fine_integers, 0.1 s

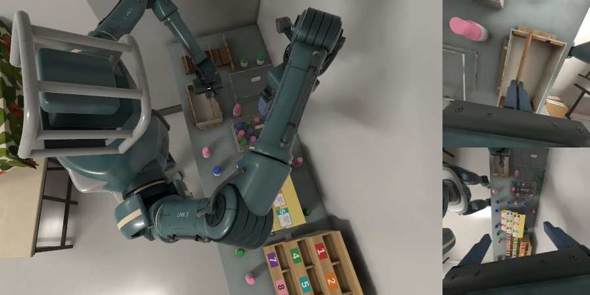R 426 -136 1399, -1 0 -100, 99 10 -1, 110. L 370 183 883, 0 0 -100, -98 21 0, 2. Base. Camera 171 -325 1973, 12 25 -96, 89 -46 0
42625,-13631,139890,-21031,-23254,53,11000,37023,18312,88309,-19735,24396,-40,228,0,0,0

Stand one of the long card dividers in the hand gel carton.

42626,-13640,139889,-21031,-23252,51,11000,36599,18361,87860,-19740,24394,-40,50,-11,0,0
